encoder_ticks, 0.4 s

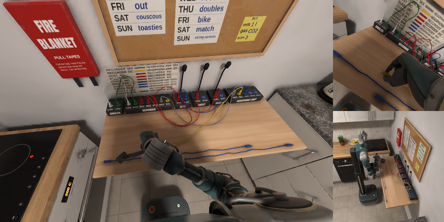R joints 12 15 -53 135 -4 -97 51, 353 63 983, 0 16 -99, 99 15 2, 1, tips 16 35 124, 16 57 126, 6 45 64, -10 42 57, -22 41 52. Torso joints 813. Base. Head -7 52. Camera 127 -11 1528, 62 -7 -78, -12 -99 0
2184,2221,1445,3581,2002,941,2625,1,16,35,124,16,57,126,6,45,64,-10,42,57,-22,41,52,813,0,0,2048,1969,2635

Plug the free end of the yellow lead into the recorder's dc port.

2206,2273,1531,3593,2036,949,2632,0,16,41,123,17,52,124,6,44,67,-10,42,59,-22,41,53,813,0,0,2048,1970,2635
